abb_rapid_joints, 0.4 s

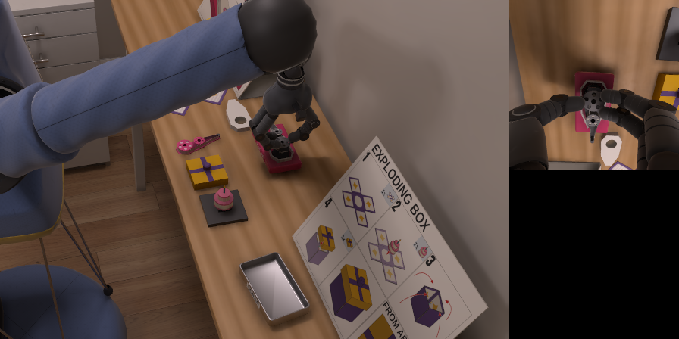R joints 126 16 -126 113 -55 22 -2, 676 -13 62, 0 -1 -100, -100 -9 1, 22, tips 0 -26 158, 15 19 159, -15 19 160. Torso joints 521. Base. Camera 289 -1235 1239, 18 68 -71, 98 -20 6
MoveAbsJ [125.7,16.3,-125.6,113.3,-55.5,22.3,-2.5], vmax, fine, tool0;
g_MoveTo 22.3;
Set_thumb [0.0,-25.8,158.4];
Set_index [15.2,18.6,159.4];
Set_middle [-15.2,19.2,159.7];
Set_torso [521.2];
Set_base [0.0,0.0,0.0];

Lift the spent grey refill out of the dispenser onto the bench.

MoveAbsJ [128.4,21.9,-127.4,116.2,-56.6,22.9,-6.2], vmax, fine, tool0;
g_MoveTo 7.7;
Set_thumb [0.0,-23.2,157.2];
Set_index [15.2,17.2,158.6];
Set_middle [-15.2,17.1,158.6];
Set_base [-0.1,0.1,0.0];
